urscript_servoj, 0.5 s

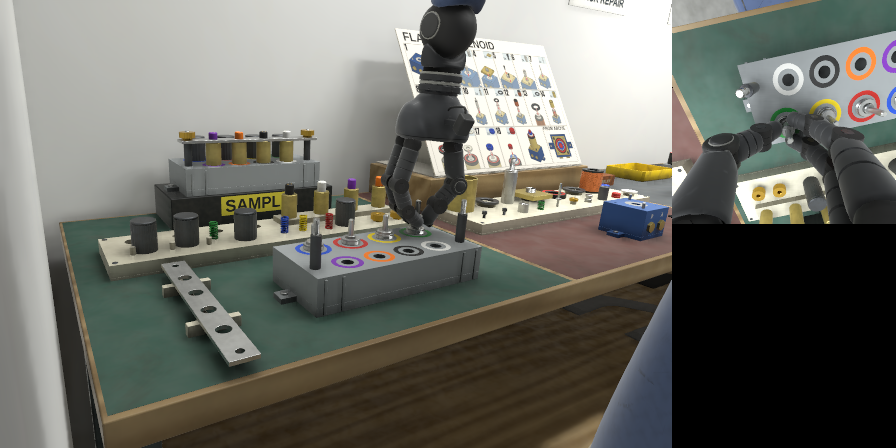R joints 119 34 -115 129 -66 12 108, 590 -103 82, 2 5 -100, 26 96 5, 3, tips 0 -13 176, 15 13 177, -15 13 177. Torso joints 604. Base. Camera 55 386 268, 81 -51 -28, -52 -85 4
servoj([2.0778, 0.5854, -2.0119, 2.2507, -1.1486, 0.2074, 1.8916])
rq_move(250)
set_thumb([0.000, -0.013, 0.176])
set_index([0.015, 0.013, 0.177])
set_middle([-0.015, 0.013, 0.177])
set_torso([0.604])
set_base([0.000, 0.000, 0.0000])

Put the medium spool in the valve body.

rq_move(228)
set_thumb([0.000, -0.020, 0.177])
set_index([0.015, 0.018, 0.178])
set_middle([-0.015, 0.018, 0.178])
